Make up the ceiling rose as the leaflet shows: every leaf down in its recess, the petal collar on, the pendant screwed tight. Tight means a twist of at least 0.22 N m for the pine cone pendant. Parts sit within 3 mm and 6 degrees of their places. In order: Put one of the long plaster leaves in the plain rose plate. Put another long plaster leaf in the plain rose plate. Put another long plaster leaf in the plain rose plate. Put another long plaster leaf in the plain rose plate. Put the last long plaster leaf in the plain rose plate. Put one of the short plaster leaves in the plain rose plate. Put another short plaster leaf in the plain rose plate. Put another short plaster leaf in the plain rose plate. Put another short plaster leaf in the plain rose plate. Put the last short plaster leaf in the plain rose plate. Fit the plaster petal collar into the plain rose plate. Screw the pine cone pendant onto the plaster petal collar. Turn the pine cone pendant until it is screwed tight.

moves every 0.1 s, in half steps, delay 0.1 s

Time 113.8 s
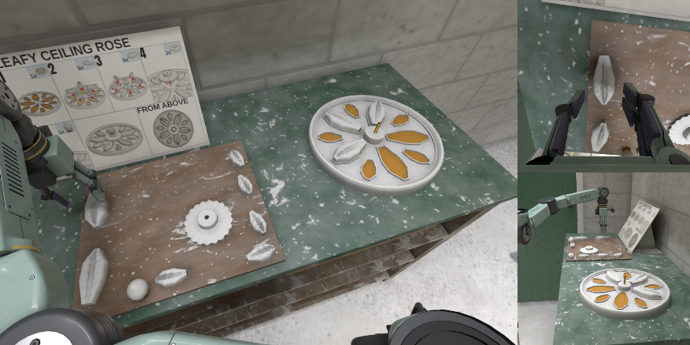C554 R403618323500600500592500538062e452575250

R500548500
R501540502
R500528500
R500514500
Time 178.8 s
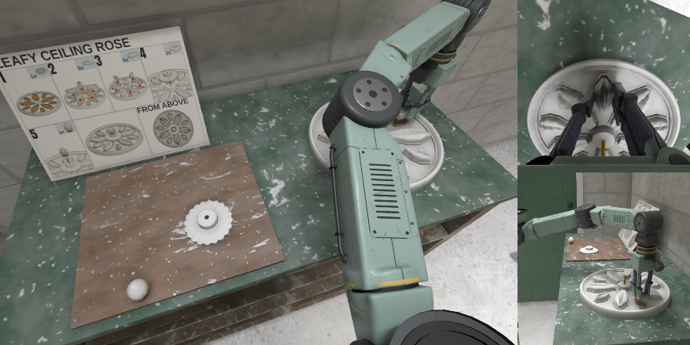C554 R603621393500600500556500417029e539569330

R500526500
R500518500
R500512500
R498512501
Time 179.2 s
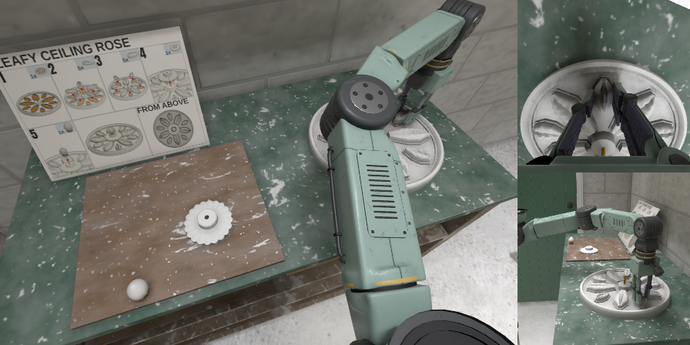C554 R604625393500600500556500417029e539571330

hold
hold
hold
R500502500500500500531
hold
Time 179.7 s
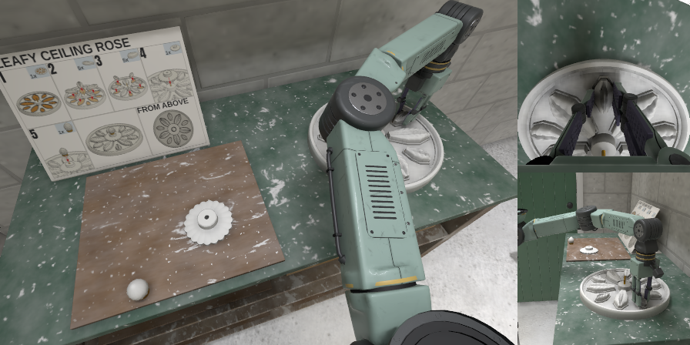C554 R603626393500600500556500417029e538572331

hold
hold
hold
hold
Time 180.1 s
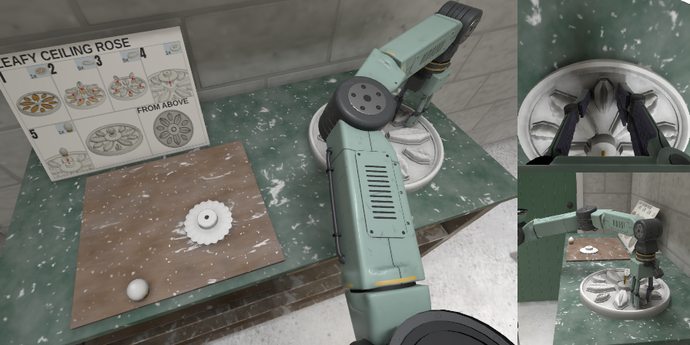C554 R603627393500600500556500417054e538572331

hold
hold
R500488500
R500468500
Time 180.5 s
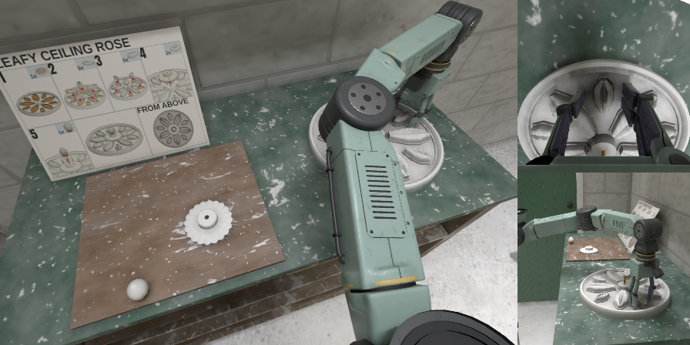C554 R603627393500600500556500417060e538572331

R490442495
R474422483
R449426470
R427444456
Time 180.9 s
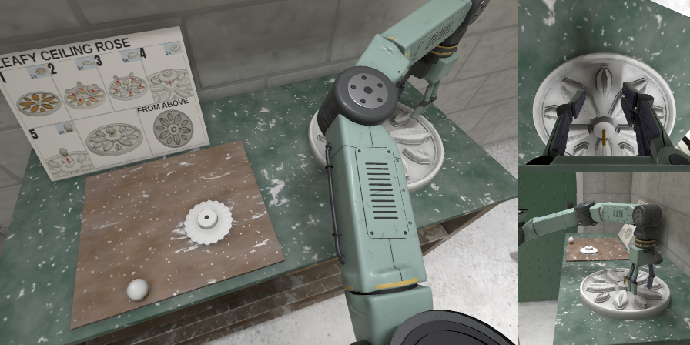C554 R600614391500600501556501417060e537567329

R413470450
R405488446
R402498443
R404500442
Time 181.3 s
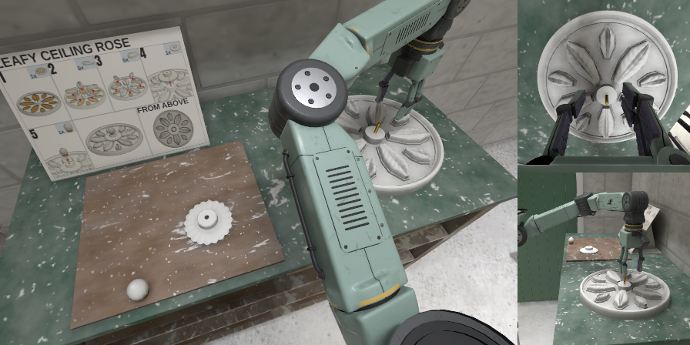C554 R581608381500600501556501417060e516560323

R405500444
R405500444
R405502444
R405502444
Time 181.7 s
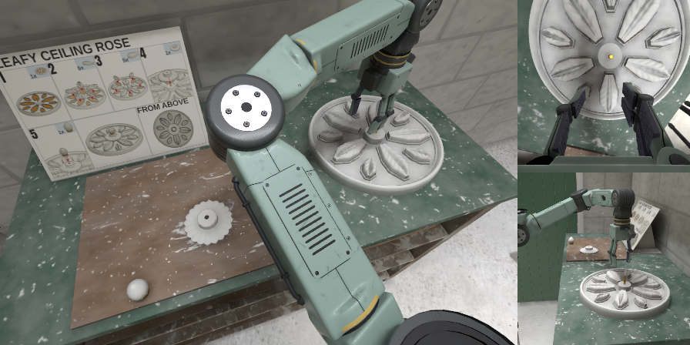C554 R559608367500600501556501417060e490558309

R405502444
R405500444
R405500444
R405500444
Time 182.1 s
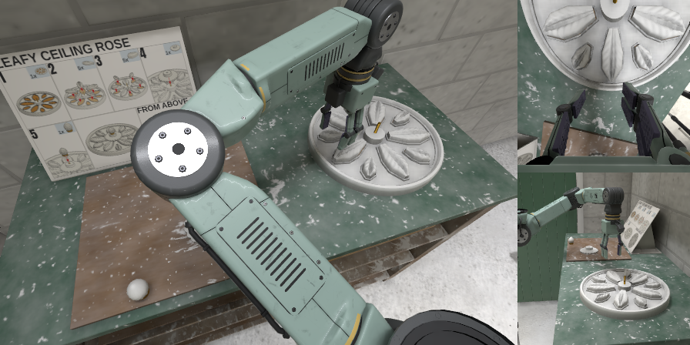C554 R542608357500600501556501417060e478558297

R402502443
R402502443
R405500444
R405500444
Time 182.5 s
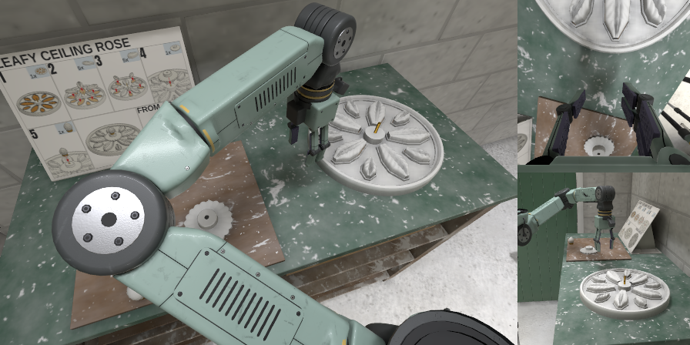C554 R519608344500600501556501417060e462562275

R405500444
R402500443
R405502444
R405500446
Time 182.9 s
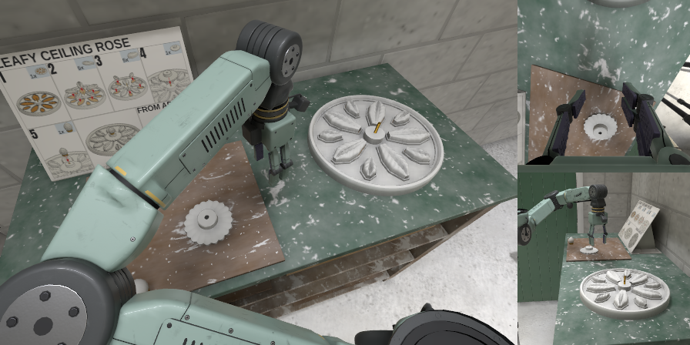C554 R502608334500600501556501417060e456565260

R405502444e494496403
R405502444e501490405
R407510444e502504413
R415522451e500520429
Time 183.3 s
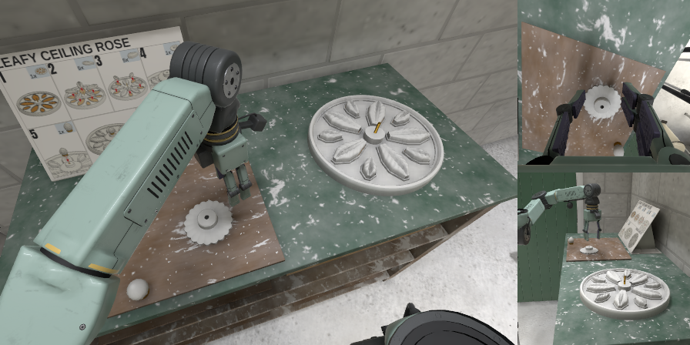C554 R479609321500600501556501417060e454568236

R434530464e507502443
R461534477e509492462
R484526488e505494482
R495514497
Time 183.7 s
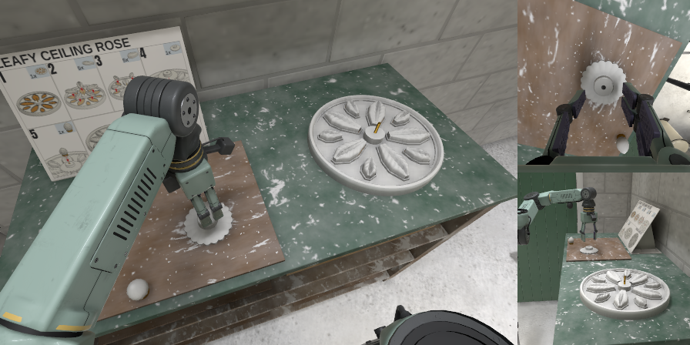C554 R470615315500600500556500417060e455568227

hold
hold
hold
R500516500
R500532500
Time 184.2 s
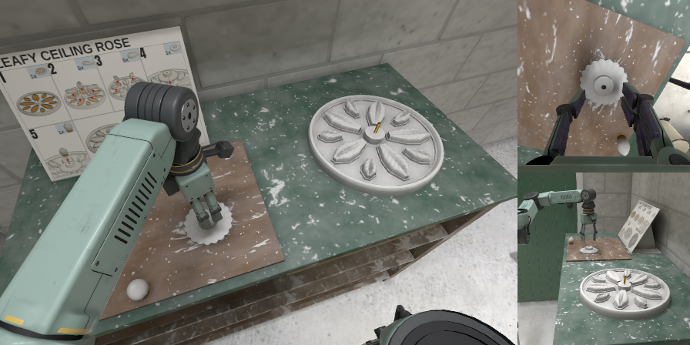C554 R470616315500600500556500417060e455568227

R500542500
R500542500
R500536500
R500526500
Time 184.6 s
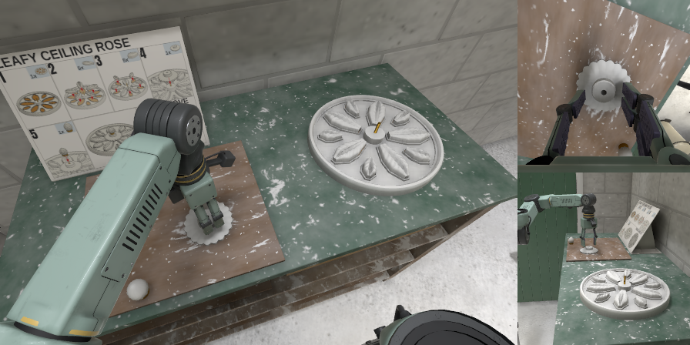C554 R470624315500600500556500417060e454573226

R500514500
hold
hold
hold
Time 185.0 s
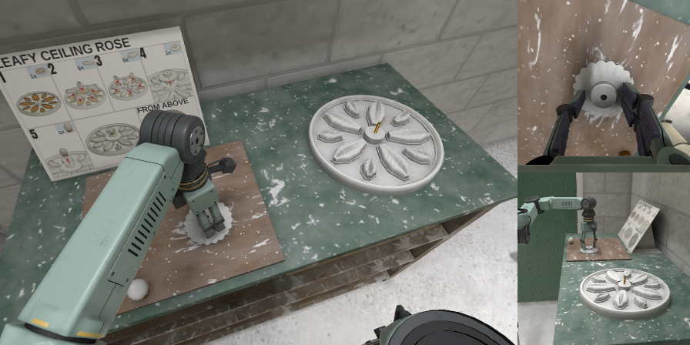C554 R470627315500600500556500417060e454573226

R500500500500500500460
R500500500500500500460
R500500500500500500460
R500500500500500500460
R500500500500500500460
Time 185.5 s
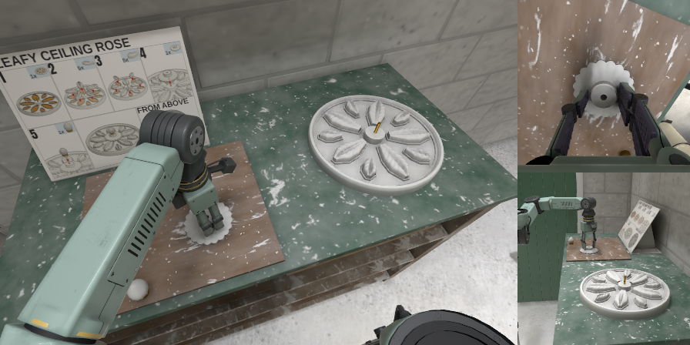C554 R470627315500600500556500417044e454573226

R500500500500500500460
R500500500500500500490
R500500500500500500490
R500486500500500500490
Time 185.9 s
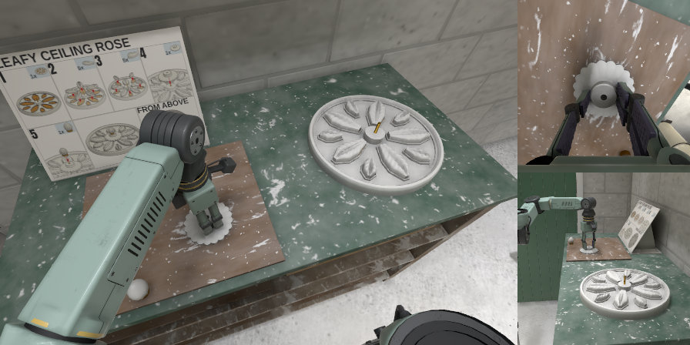C554 R470627315500600500556500417043e454573226

R500464500
R503432503
R513406507
R533404517
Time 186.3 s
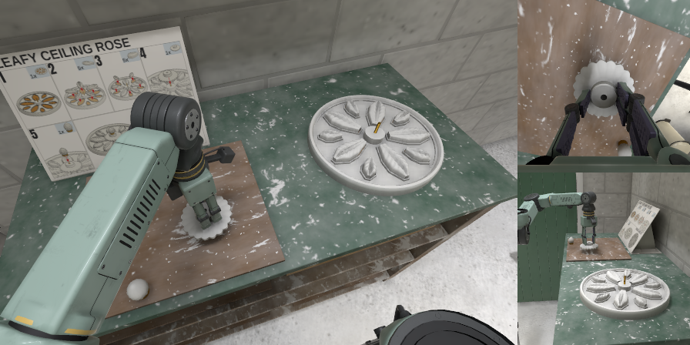C554 R471614316500600501556501417043e455567227

R559420534500498500500
R582448547
R595472556
R600490556500498500500
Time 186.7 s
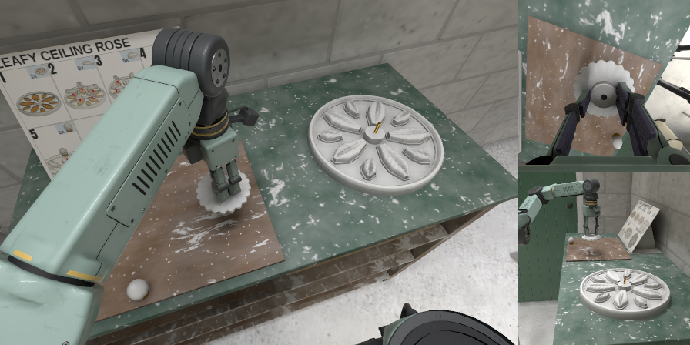C554 R486602324499600500557501418043e458558240

R602498558e511486593
R605500559e509502602
R605500559499498498500e518498603
R602500558e523502604
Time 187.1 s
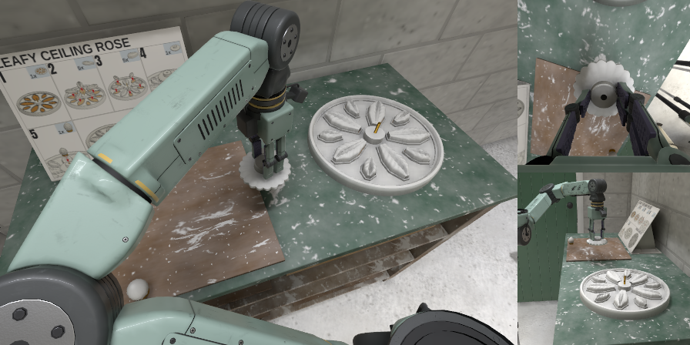C554 R508602337499600499558500419043e461555261

R600500556502498499500e527512605
R602500558
R600500558502498499500
R602498556e553512601
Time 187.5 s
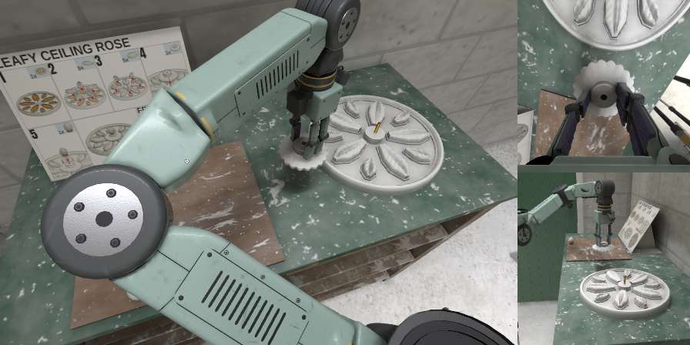C554 R529602349499600500559500419043e469555283

R600500556e557520599
R600502558502498499500
R602498558
R602498558502498499500
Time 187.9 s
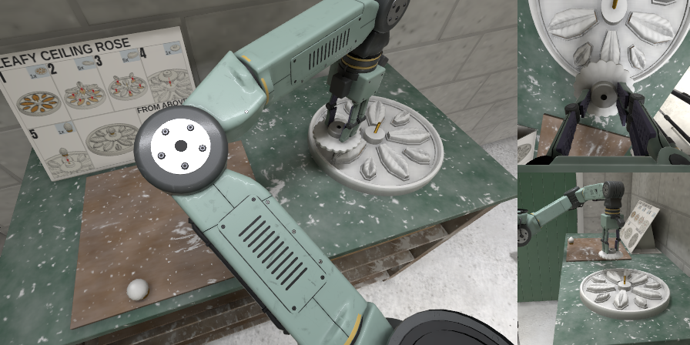C554 R547602359499600499560500420043e479557298

R600500558
R596506558502498499500
R593510554
R577518545
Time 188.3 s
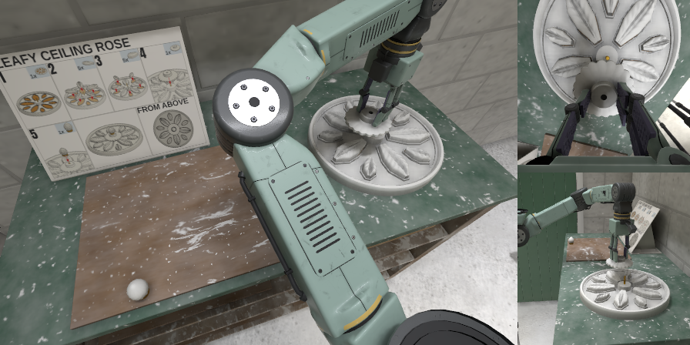C554 R571603372499600499561500421043e502557316

R552526532
R524524517
hold
hold
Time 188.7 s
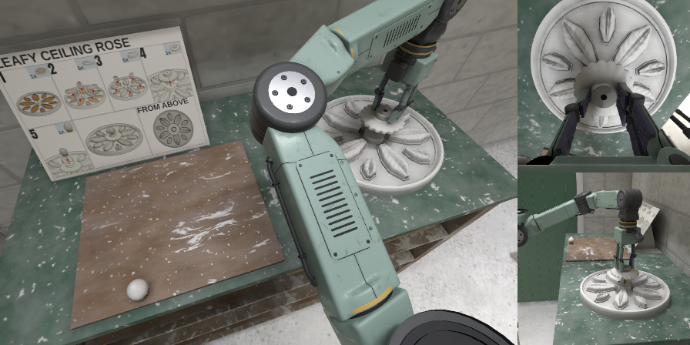C554 R578607376500600500561500421043e509559320

hold
hold
hold
R500510500
R500520500
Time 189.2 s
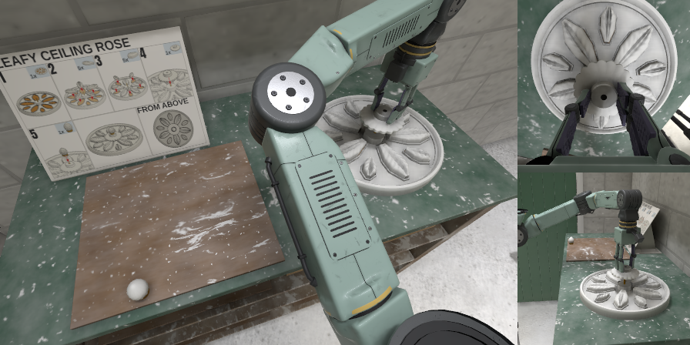C554 R578608376500600500561500421043e508559320

R500522500
R500516500
R500508500
hold
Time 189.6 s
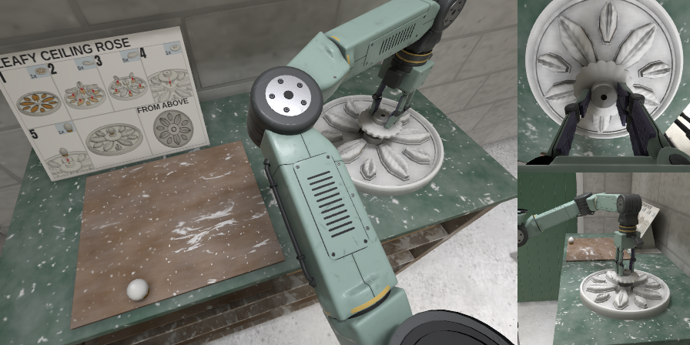C554 R578611376500600500561500421043e508561320

hold
hold
R500512500
R500524500
R500532500
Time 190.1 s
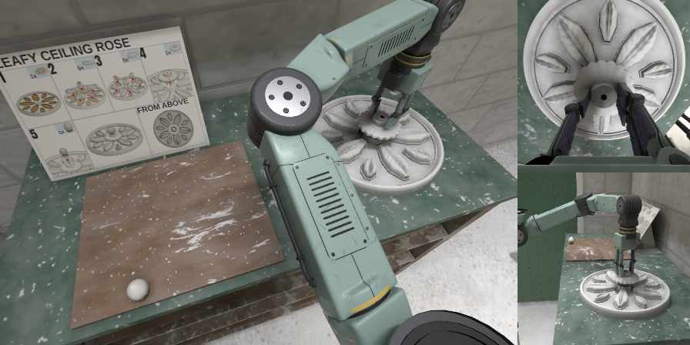C554 R578614376500600500561500421043e507562321

R500528500
R500522500
R500514500
R500508500
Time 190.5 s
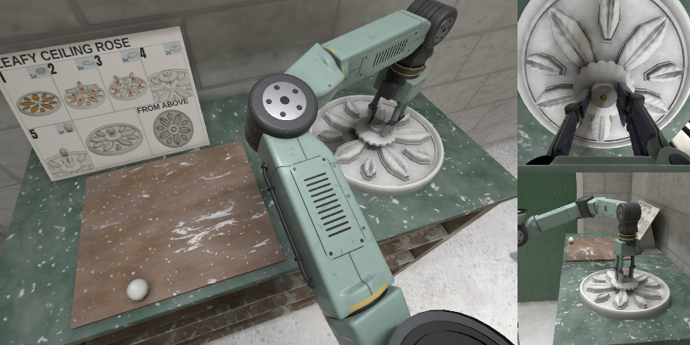C554 R578619376500600500561500421043e507564321

hold
hold
R500504500500500500516
hold
hold
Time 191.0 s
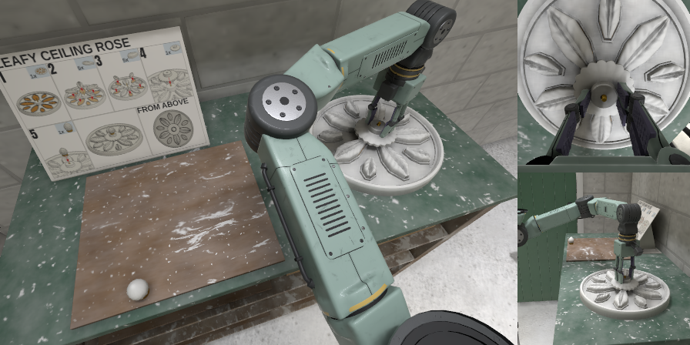C554 R578620376500600500561500421048e507564321

hold
hold
hold
R497486499
R494464495
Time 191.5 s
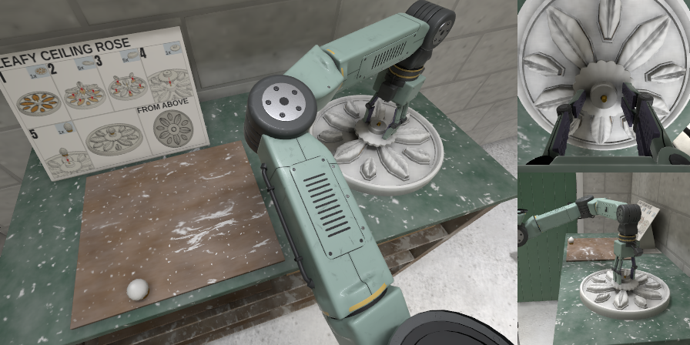C554 R578620376500600500561500421060e507564321

R478444484500498500500
R454436466500496500500
R427444450500490500500
R414464439500484500500
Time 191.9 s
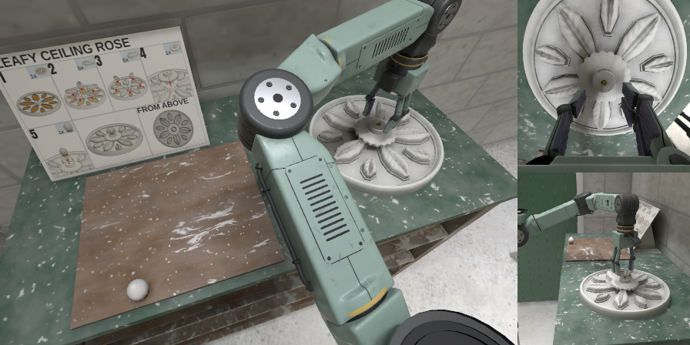C554 R573610373500600500562501422060e503559317

R405486433498480501500e412492434
R405498432498478501500e409522439
R402500430497476499500e412528434
R405500433497476499500e419516423
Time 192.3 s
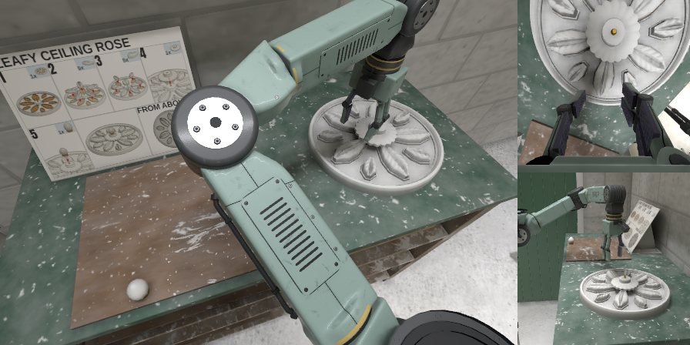C554 R552605358500600501573501432060e480559300

R405500433498478501500e429506414
R405502432498478501500e435506407
R402502430498476501500e437512400
R405500432498478501500e445514400
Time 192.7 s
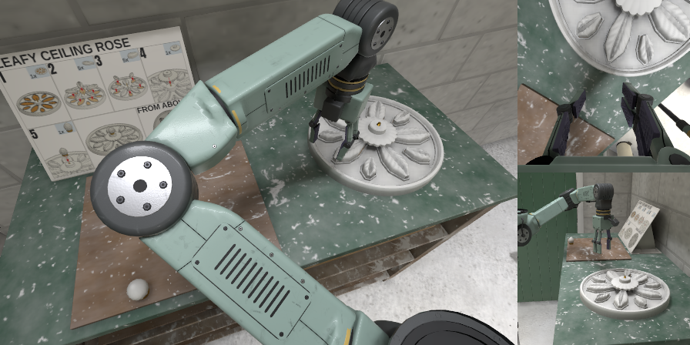C554 R532605344500600501583501445060e465561281

R403500432498476501500e456500388
R403500432498476501500e465498383
R405500432498478501500e473506387
R405500432498478501500
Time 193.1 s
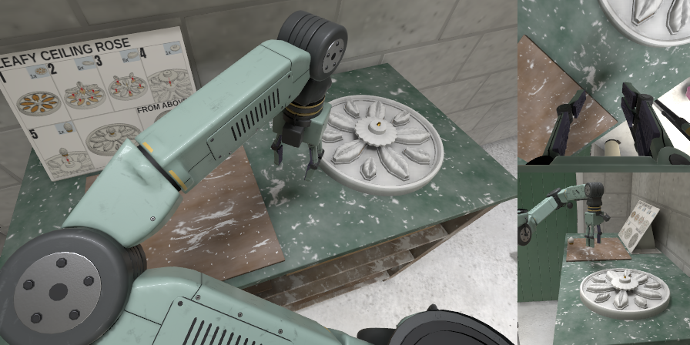C554 R512605330500600501592501460060e457563256

R405500433498478501500
R404500434498478501500
R403500432498476501500e503510390
R405500433498478501500e512502393
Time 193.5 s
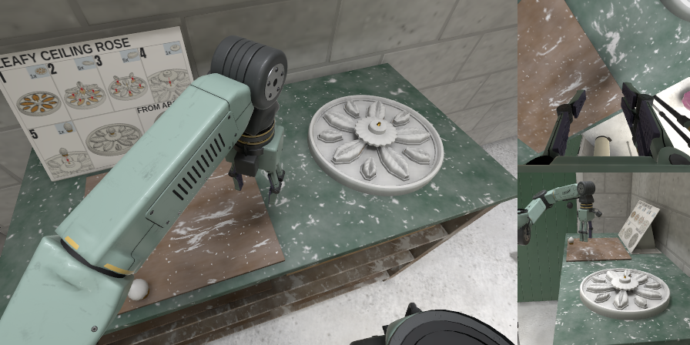C554 R492605316500600501597500475060e455567233

R407500433498478501500e527484393
R403500432498476501500e530488396
R405500433498478501500e527500414
R408500435500478500500e524512425
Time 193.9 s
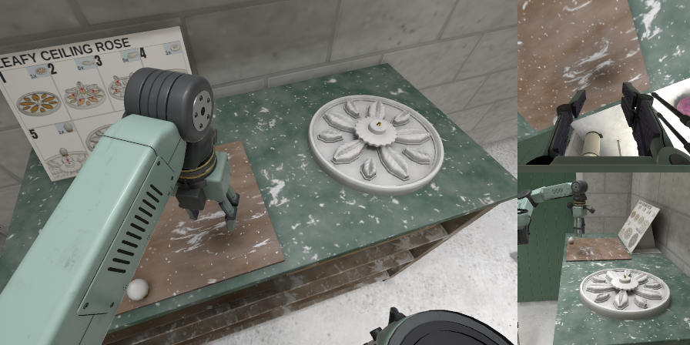C554 R473605301500600500600500491060e460566213

R405502433500478500500e536490428
R405502432499478503500e536486436
R408508435499478503500e528500449
R414522439499480503500
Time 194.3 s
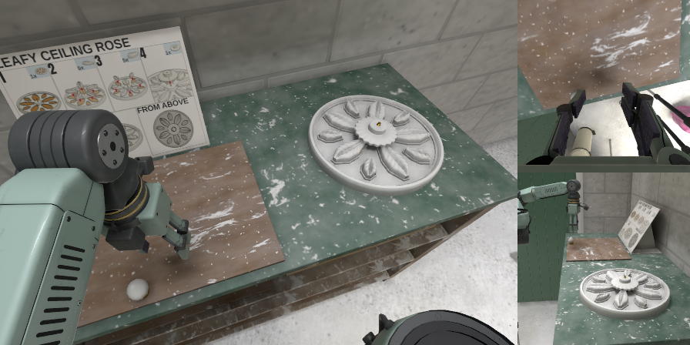C554 R453605287500600500600500507060e467565199

R432532452500486500500
R460536473500492500500
R482530489
R495516497
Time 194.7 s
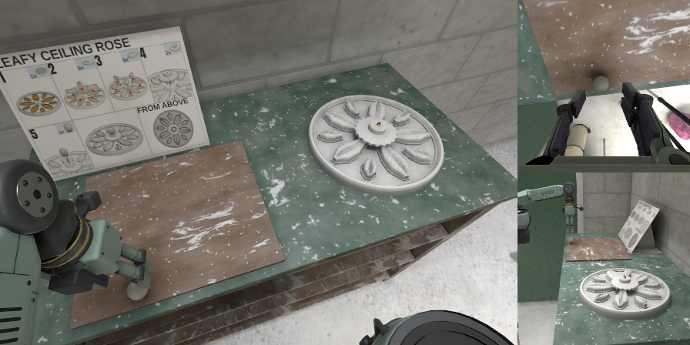C554 R441612279501600501599499516060e468570195

R500504500499500503500
hold
hold
R501522502500500500494
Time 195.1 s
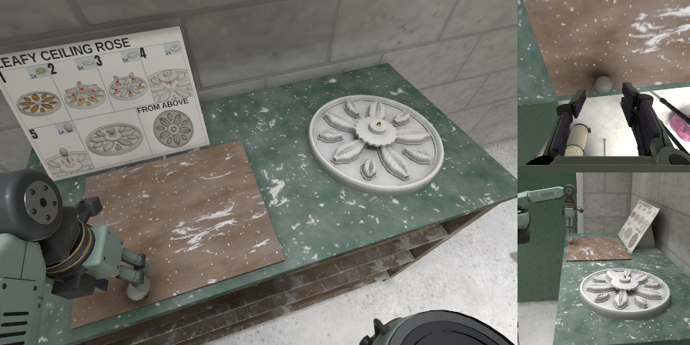C554 R441613279500600500599500516060e468570194

R501544502
R500558500
R500560500
R500548500
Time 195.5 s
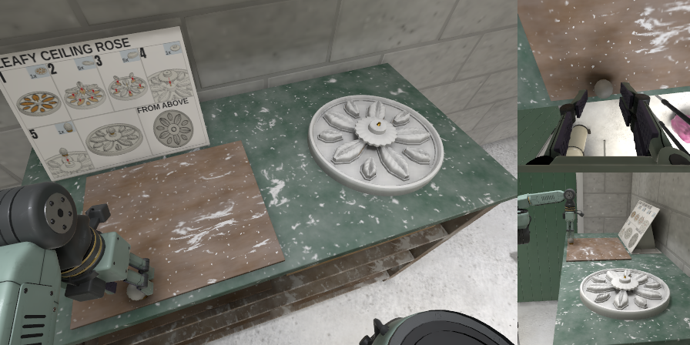C554 R441622279500600500599500516054e467575193

R500534500
R500518500
R500506500
hold
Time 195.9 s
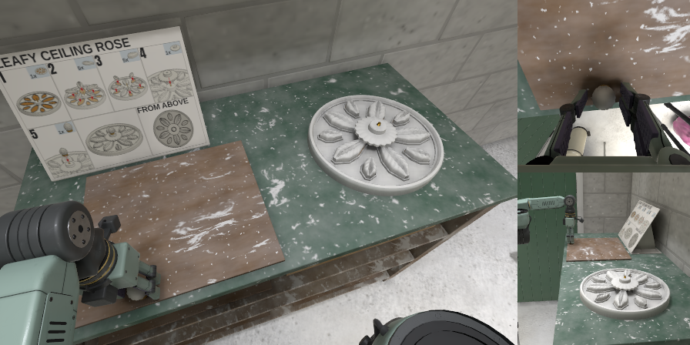C554 R441628279500600500599500516054e467578193

hold
R500500500500500500460
R500500500500500500460
R500500500500500500460
R500500500500500500460
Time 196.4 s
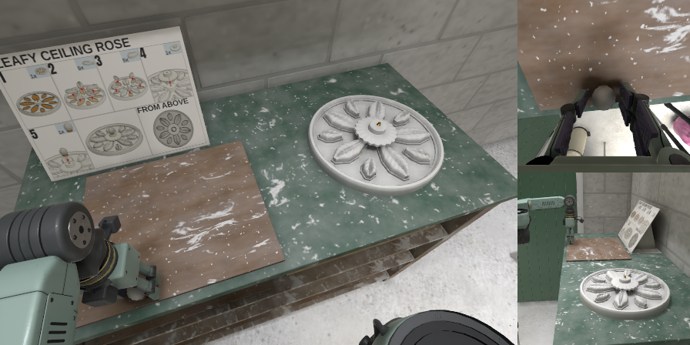C554 R441628279500600500599500516049e467578193

R500500500500500500460
R500500500500500500465
hold
hold
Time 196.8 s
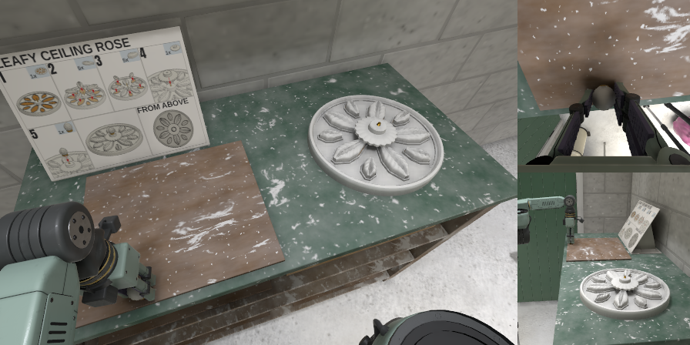C554 R441628279500600500599500516034e467578193

R500486500
R500464500
R503432501500498500500
R506406505500496500500
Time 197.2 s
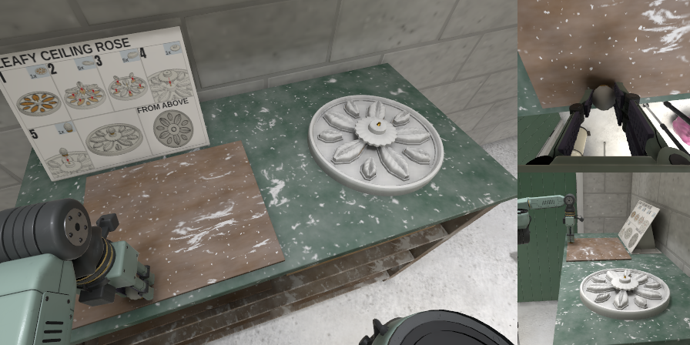C554 R441625279500600500599500516034e467576193

R519400515500490500500
R543408530500480500500
R568434548500472500500
R585460561499468498500
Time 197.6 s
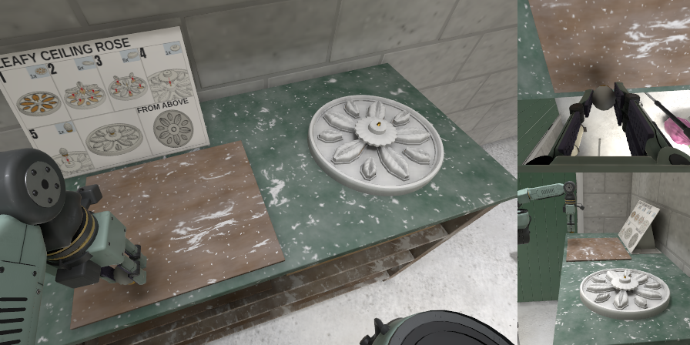C554 R447604283499600500596501527034e468562199

R592484565499468498500e480482550
R595496567499470498500e472496557
R595502568502470499500e467504567
R598500570502468499500e473492574
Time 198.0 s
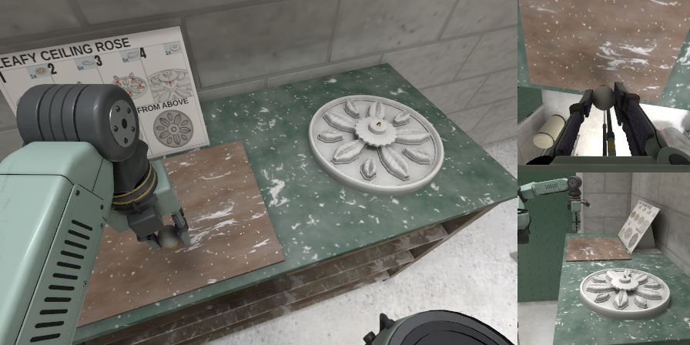C554 R463600295499600500589501545034e465559207

R597502568501468497500e474496582
R595500568499468498500e473500594
R595500567500468500500e479498599
R595500568502468499500e487494605
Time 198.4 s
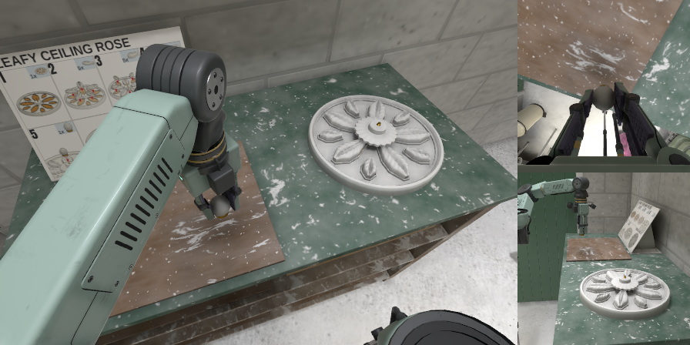C554 R484601309500600500577501564034e460558224

R595500568502468499500e495490604
R595500567501468497500e503492610
R595500568502468499500e512490612
R595500568502468499500e517496614
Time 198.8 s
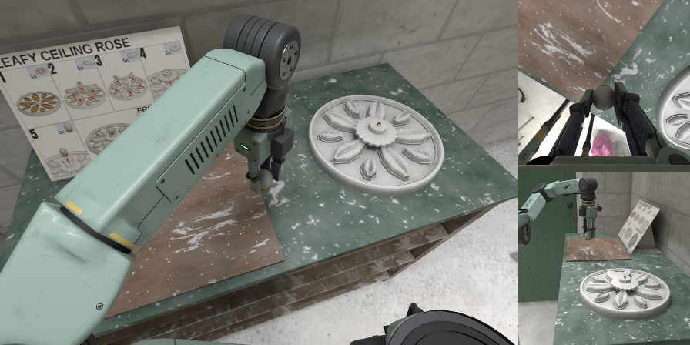C554 R506601325500600500557501582034e460555253

R595500568502468499500e525502618
R595500568502468499500e530512621
R595500567502470499500e543500610
R595500568501468497500e551502608
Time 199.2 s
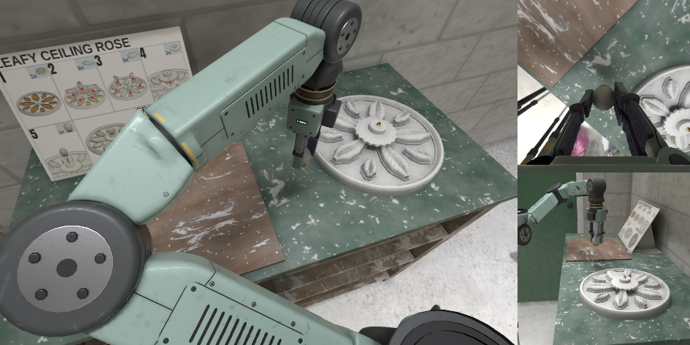C554 R526601339499600500537500593034e467555278

R595500567502468499500e557504601
R595500568502468499500e568496594
R596500570502468499500e573502592
R593498567502470499500e574512588
